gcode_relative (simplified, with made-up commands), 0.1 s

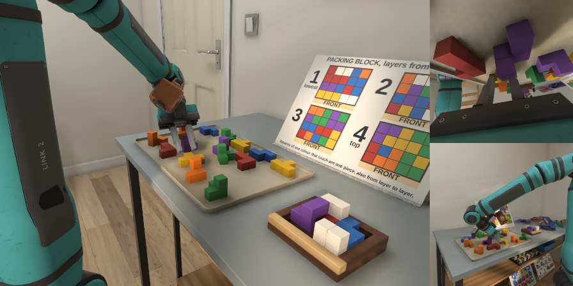R 454 87 37, -28 -65 -71, 92 -40 0, 29. Camera -19 -463 321, 68 64 -35, 68 -73 0

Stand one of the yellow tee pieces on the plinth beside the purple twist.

G91 G1 X-1.0 Y-1.8 Z-2.6
